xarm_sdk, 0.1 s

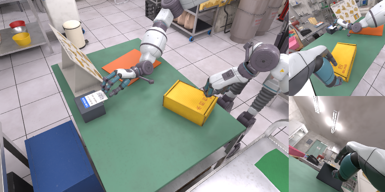R 890 -253 84, 87 16 -47, 46 7 88, 30, tips 21 33 153, 30 83 155, 5 83 155. L 497 59 133, -20 -14 -97, -91 40 13, 29, tips 21 -24 154, 22 -93 155, 9 -54 93. Base. Camera 1068 398 731, -35 -60 -72, -86 52 -1
right.set_servo_cartesian([889.9, -252.8, 83.8, 117.8, -0.8, 100.0])
right.set_gripper_position(214)
right.move_thumb(21.2, 32.9, 153.2)
right.move_index(29.8, 83.3, 154.5)
right.move_middle(5.5, 83.2, 154.6)
left.set_servo_cartesian([497.4, 59.2, 133.3, 172.1, -11.9, -112.0])
left.set_gripper_position(209)
left.move_thumb(21.2, -23.7, 153.6)
left.move_index(21.6, -92.8, 155.1)
left.move_middle(8.6, -54.0, 92.5)
base.move(0.0, 0.0, 0.0)

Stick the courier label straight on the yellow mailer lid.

right.set_servo_cartesian([905.4, -250.5, 80.9, 117.7, -0.8, 99.7])
right.set_gripper_position(215)
right.move_thumb(21.1, 32.7, 153.3)
right.move_index(29.8, 83.4, 154.6)
right.move_middle(5.5, 83.4, 154.7)
left.set_servo_cartesian([497.7, 59.4, 133.2, 172.1, -12.0, -112.0])
left.move_thumb(21.2, -23.6, 153.6)
left.move_index(21.4, -92.4, 155.1)
left.move_middle(8.5, -54.0, 92.7)
base.move(0.0, 0.1, 0.0)
